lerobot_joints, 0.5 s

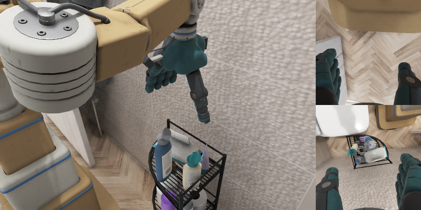R joints -3 71 111 -106 90 117, 371 -483 966, 4 7 -100, 14 99 8, 156, tips 0 -96 181, 43 93 184, 14 93 184, -14 93 184, -43 93 184. L joints -11 5 23 -2 -6 4, 41 327 400, 10 10 -99, -99 -5 -10, 156, tips 0 96 181, 43 -93 184, 14 -93 184, -14 -93 184, -43 -93 184. Torso joints 595. Camera -38 -853 1331, 54 61 -58, 73 -68 -4
{"right_j1.pos": -3.1, "right_j2.pos": 71.2, "right_j3.pos": 110.8, "right_j4.pos": -105.7, "right_j5.pos": 89.8, "right_j6.pos": 116.9, "right_grip.pos": 100, "right_thumb_x.pos": 0.0, "right_thumb_y.pos": -95.9, "right_thumb_z.pos": 180.6, "right_index_x.pos": 42.7, "right_index_y.pos": 92.9, "right_index_z.pos": 183.7, "right_middle_x.pos": 14.2, "right_middle_y.pos": 92.9, "right_middle_z.pos": 183.7, "right_ring_x.pos": -14.2, "right_ring_y.pos": 92.9, "right_ring_z.pos": 183.7, "right_little_x.pos": -42.7, "right_little_y.pos": 92.9, "right_little_z.pos": 183.7, "left_j1.pos": -11.3, "left_j2.pos": 4.8, "left_j3.pos": 23.1, "left_j4.pos": -2.3, "left_j5.pos": -5.9, "left_j6.pos": 3.5, "left_grip.pos": 100, "left_thumb_x.pos": 0.0, "left_thumb_y.pos": 95.9, "left_thumb_z.pos": 180.6, "left_index_x.pos": 42.7, "left_index_y.pos": -92.9, "left_index_z.pos": 183.7, "left_middle_x.pos": 14.2, "left_middle_y.pos": -92.9, "left_middle_z.pos": 183.7, "left_ring_x.pos": -14.2, "left_ring_y.pos": -92.9, "left_ring_z.pos": 183.7, "left_little_x.pos": -42.7, "left_little_y.pos": -92.9, "left_little_z.pos": 183.7, "t1.pos": 595.4}

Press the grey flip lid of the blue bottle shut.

{"right_j1.pos": -6.5, "right_j2.pos": 55.7, "right_j3.pos": 115.6, "right_j4.pos": -118.4, "right_j5.pos": 90.6, "right_j6.pos": 123.4, "right_grip.pos": 100, "right_thumb_x.pos": 0.0, "right_thumb_y.pos": -95.8, "right_thumb_z.pos": 180.6, "right_index_x.pos": 42.7, "right_index_y.pos": 92.8, "right_index_z.pos": 183.7, "right_middle_x.pos": 14.2, "right_middle_y.pos": 92.8, "right_middle_z.pos": 183.7, "right_ring_x.pos": -14.2, "right_ring_y.pos": 92.8, "right_ring_z.pos": 183.7, "right_little_x.pos": -42.7, "right_little_y.pos": 92.8, "right_little_z.pos": 183.7, "left_j1.pos": -11.4, "left_j2.pos": 4.8, "left_j3.pos": 23.1, "left_j4.pos": -2.4, "left_j5.pos": -6.0, "left_j6.pos": 3.6, "left_grip.pos": 100, "left_thumb_x.pos": 0.0, "left_thumb_y.pos": 95.9, "left_thumb_z.pos": 180.6, "left_index_x.pos": 42.7, "left_index_y.pos": -92.9, "left_index_z.pos": 183.7, "left_middle_x.pos": 14.2, "left_middle_y.pos": -92.9, "left_middle_z.pos": 183.7, "left_ring_x.pos": -14.2, "left_ring_y.pos": -92.9, "left_ring_z.pos": 183.7, "left_little_x.pos": -42.7, "left_little_y.pos": -92.9, "left_little_z.pos": 183.7, "t1.pos": 595.4}
